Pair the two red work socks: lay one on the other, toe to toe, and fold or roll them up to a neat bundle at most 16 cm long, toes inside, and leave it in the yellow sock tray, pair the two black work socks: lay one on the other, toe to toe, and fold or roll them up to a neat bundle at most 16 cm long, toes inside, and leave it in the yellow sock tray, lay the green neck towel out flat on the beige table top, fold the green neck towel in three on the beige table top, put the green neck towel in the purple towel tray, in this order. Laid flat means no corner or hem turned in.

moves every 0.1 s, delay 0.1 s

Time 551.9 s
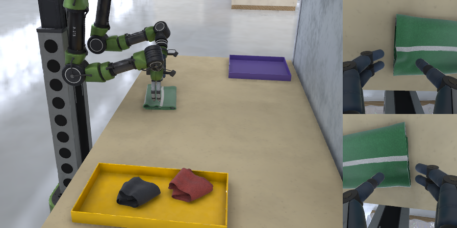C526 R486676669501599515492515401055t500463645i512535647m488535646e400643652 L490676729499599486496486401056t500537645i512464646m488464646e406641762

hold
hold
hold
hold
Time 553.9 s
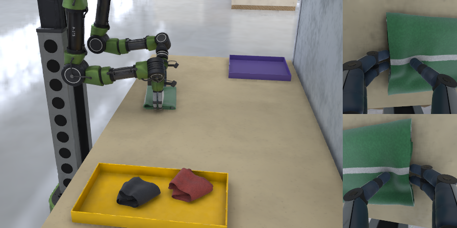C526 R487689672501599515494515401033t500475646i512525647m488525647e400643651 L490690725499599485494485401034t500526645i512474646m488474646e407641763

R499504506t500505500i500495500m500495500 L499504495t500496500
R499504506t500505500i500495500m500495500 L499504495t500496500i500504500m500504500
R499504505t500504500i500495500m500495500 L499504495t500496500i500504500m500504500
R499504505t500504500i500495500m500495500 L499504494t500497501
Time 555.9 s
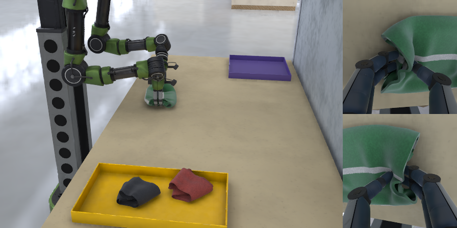C526 R487690677501599516494516401009t500480646i512506648m488506648e400643650 L490690720499599484494484402010t500517644i512490647m488489647e407641764

Rt500524489i500480490m500480490 Lt500478490i500518491
R500503500 L499503501
R499496499498501500500i500482491 L499496501503500500500
R499487498496501500500m500483491 L499487502504500500500
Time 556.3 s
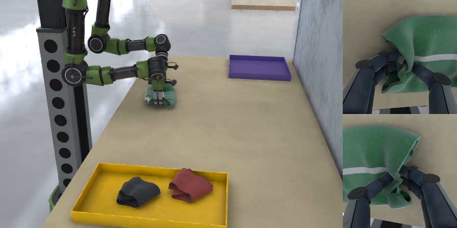C526 R487690677501599516494516401004t500482644i512504646m488503646e400643650 L490690720499599484494484402007t500515644i512491646m488490646e407641764

R499475498494502501500 L499475503506499500500
R499464497492502501500 L500464503508498500500t500480491
R499457497491502501500 L500457504509498500500
R499456496491502500500 L500456504509498500500
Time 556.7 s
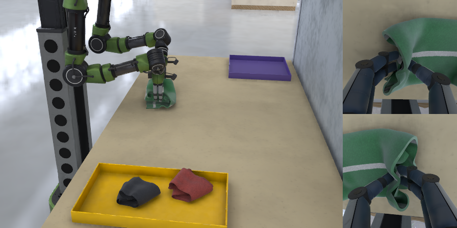C526 R487681676501600509492509401003t500483644i512503646m488503647e400643650 L490681721500600491496491401007t500514643i512491647m488490646e408641765

R500462497493501500500 L499462503507499500500
R499471498494501500500 L499470502506499500500
R499482499 L499482501
hold
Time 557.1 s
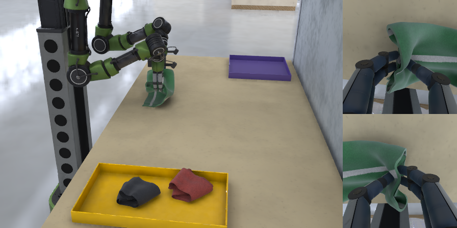C526 R487669675501600501491501400003t500483644i512503646m488503647e404643650 L490669722500600499497499400007t500514643i512491647m488490647e413642765

R499497499
hold
hold
hold
R499506501 L499506502
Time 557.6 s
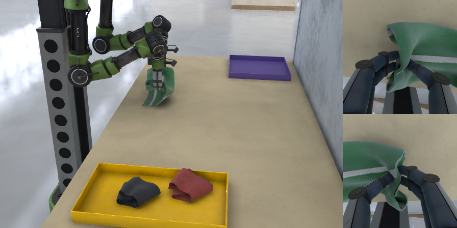C526 R487668674500600500491500400003t500483644i512503646m488503647e405643650 L490668722500600500497500400007t500514643i512491647m488490647e414642765

R499513502 L499512503
R499522504 L499521505
R499527505 L499527506
R499530506 L499531506
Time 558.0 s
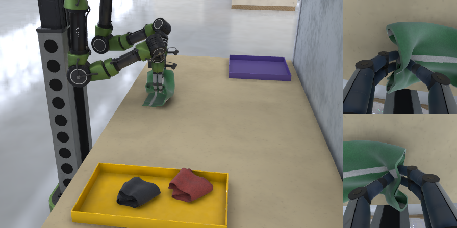C526 R487673675500600500490500400003t500483644i512503646m488503647e404643649 L490673723500600500497500400007t500514643i512491647m488490647e412642765

R499530507500500500500 L499530505
R499528506 L499528504
R499525506 L499525504
R499519504 L500520503
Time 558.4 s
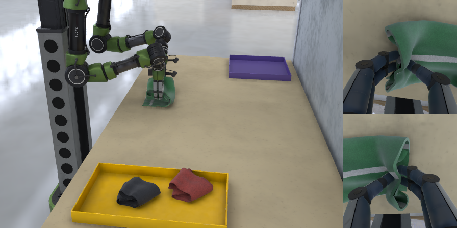C526 R487683677500600500491500400003t500483644i512503646m488503647e402643649 L490683725500600500497500400006t500514643i512491647m488490647e409641765

R499514504t500521491i500484491 L500515502
Rt500512495i500495495m500494495 L500508501
Rt500493500i500517500m500516500 L499504501
R500499500t500480501i500529500m500528500
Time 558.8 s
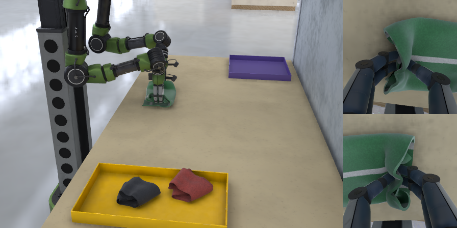C526 R487687679500600500491500400004t500484644i512505646m488505647e401643649 L490688725500600500497500400006t500514643i512491647m488490647e408641765

R499498498t500476502i500527501m500527500
R499498497i500524500m500524500 L499501500
R499498496i500512500m500512500
R499499496t500498500
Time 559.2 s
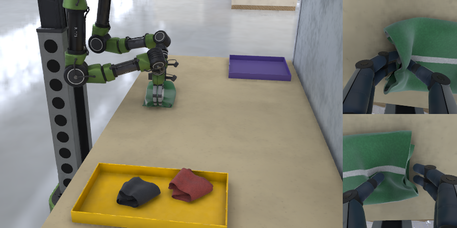C526 R487687678500600500490500400055t500462645i512534647m488534647e401643649 L490688725500600500497500400006t500514643i512491647m488490647e408641765

R499499496t500501500i500501500
R499500496
R499499496
R499499496
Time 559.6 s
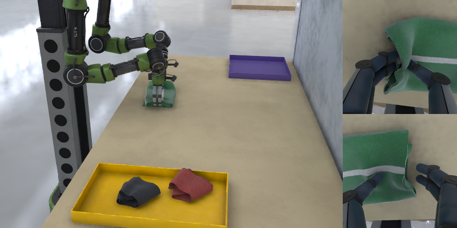C526 R487687677500600500490500400058t500462645i512537647m488537647e401643649 L490688725500600500497500400006t500514643i512491647m488490647e408641765

R499499496
R499500496501500500500
R499500496
R499501495502500500500
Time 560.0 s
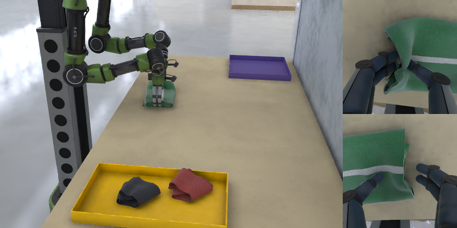C526 R487687675500600500490500400058t500462645i512537647m488537647e400643649 L490688725500600500497500400006t500514643i512491647m488490647e408641765

R499501495502500500500
R499501496502500500500
R499500496502500500500
R499500496
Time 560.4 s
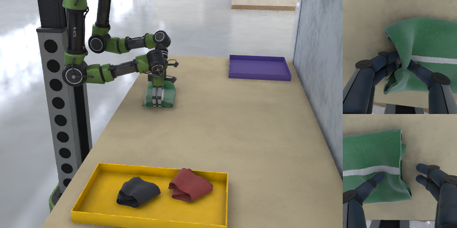C526 R487687674500600503490503400058t500462645i512537647m488537647e400643649 L490688725500600500497500400006t500514643i512491647m488490647e408641765

R499500496502500500500
R499500497
R499500497
hold
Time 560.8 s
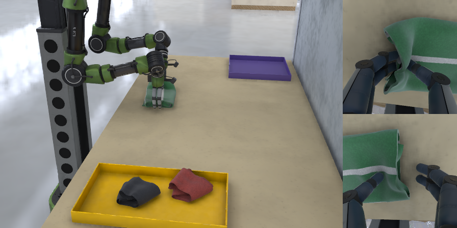C526 R487687673500600505490505401058t500462645i512537647m488537647e399642650 L490688725500600500497500400006t500514643i512491647m488490647e408641765

hold
hold
R500499503503500499500m500499500
R500499506507500499500t500504500i500497500m500497500
R501501508509500499500t500501500i500499500m500499500
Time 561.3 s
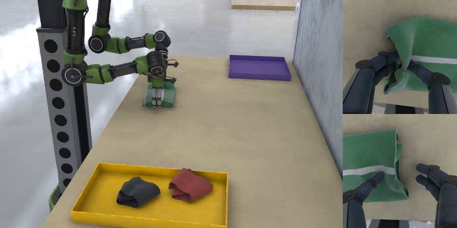C526 R487687672500600505491505401058t500462645i512537647m488537647e399642650 L490688725500600500497500400006t500514643i512491647m488490647e408641765

R501504508510500499500
R501507506
R500508504505500500500t500504500i500496500m500495500
R500506503503500500500t500505500i500495500
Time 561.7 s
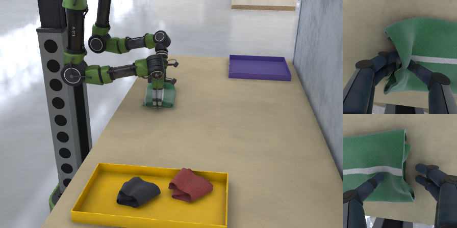C526 R487688675501599516491516402056t500463645i512536647m488535647e399642651 L490688725500600500497500400006t500514643i512491647m488490647e408641765

R500503503t500505500i500495500m500495500
R499503504503500500500t500505500i500495500m500495500
R499503505503500500500t500505500i500495500m500495500
R499502504504500500500t500505500i500495500m500495500
